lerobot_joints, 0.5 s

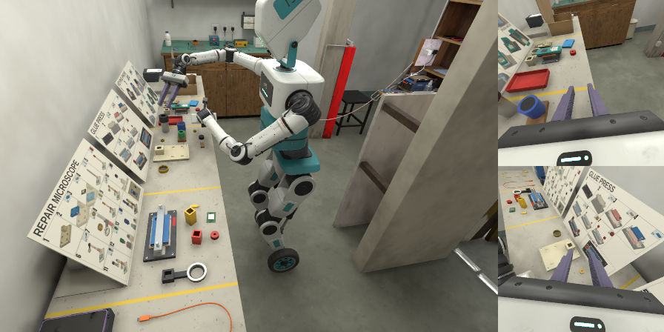R joints 96 58 -94 90 -62 46 -33, 609 -185 1045, 44 63 -64, 82 -57 0, 39. L joints 48 -3 -64 78 -112 51 -31, 419 -277 894, 0 -84 -54, -100 0 0, 33. Torso joints 359. Base. Camera 462 1074 1596, -19 -77 -60, -98 20 5
{"right_j1.pos": 96.4, "right_j2.pos": 57.6, "right_j3.pos": -94.1, "right_j4.pos": 89.9, "right_j5.pos": -61.7, "right_j6.pos": 46.2, "right_j7.pos": -33.1, "right_grip.pos": 31, "left_j1.pos": 48.4, "left_j2.pos": -3.5, "left_j3.pos": -64.2, "left_j4.pos": 78.0, "left_j5.pos": -111.6, "left_j6.pos": 50.9, "left_j7.pos": -31.0, "left_grip.pos": 26, "t1.pos": 359.0, "forward.pos": 0.0, "left.pos": 0.0, "turn_left.pos": 0.0}

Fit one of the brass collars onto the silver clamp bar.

{"right_j1.pos": 96.4, "right_j2.pos": 57.6, "right_j3.pos": -94.1, "right_j4.pos": 89.9, "right_j5.pos": -61.7, "right_j6.pos": 46.2, "right_j7.pos": -33.1, "right_grip.pos": 31, "left_j1.pos": 50.9, "left_j2.pos": -1.1, "left_j3.pos": -60.8, "left_j4.pos": 73.9, "left_j5.pos": -104.5, "left_j6.pos": 53.2, "left_j7.pos": -38.6, "left_grip.pos": 26, "t1.pos": 359.0, "forward.pos": 0.0, "left.pos": 0.0, "turn_left.pos": 0.0}
